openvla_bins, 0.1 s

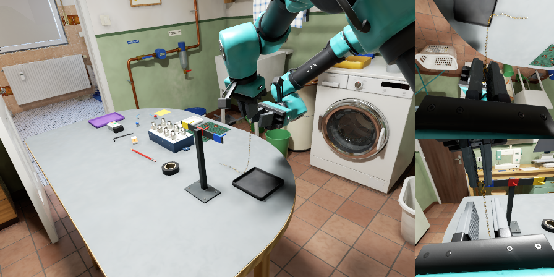R 148 -59 776, -73 23 -64, -67 -39 63, 23. L 115 -76 730, 24 74 63, -69 -33 64, 10. Camera 512, -9 -89 -45

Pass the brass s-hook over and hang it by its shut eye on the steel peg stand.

125 129 125 129 131 128 57 128 128 128 128 128 128 22
